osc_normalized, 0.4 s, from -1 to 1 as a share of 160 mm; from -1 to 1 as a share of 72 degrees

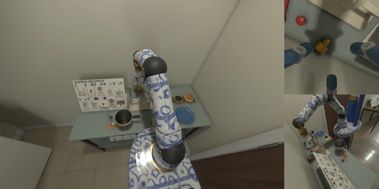R 619 33 212, 3 -1 -100, 13 99 0, 63, tips 0 -40 147, 34 20 147, -34 20 146. Base. Camera 15 135 805, 61 -13 -78, -21 -98 0

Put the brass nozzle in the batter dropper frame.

[0.266, -0.013, -0.464, -0.043, -0.069, 0.145, 0.11, 0.000, 0.000, 0.000, 0.000, 0.000, 0.000, 0.000, 0.000, 0.000, 0.000, 0.000, 0.000]
